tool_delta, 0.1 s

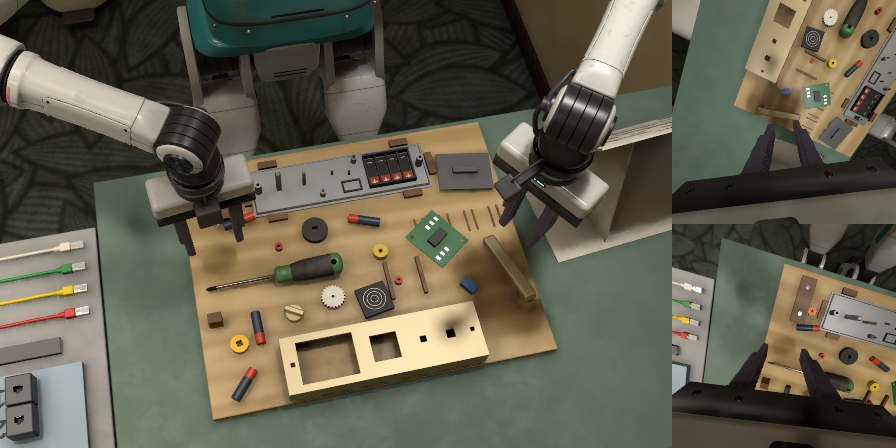R -148 1027 492, 0 100 0, 94 0 33, 59. L 277 955 481, 0 100 0, -72 0 70, 34. Base. Camera 1904, 2 89 45, 100 -3 0

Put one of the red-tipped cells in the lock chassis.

R502502500500501499500 L500500500500500500500
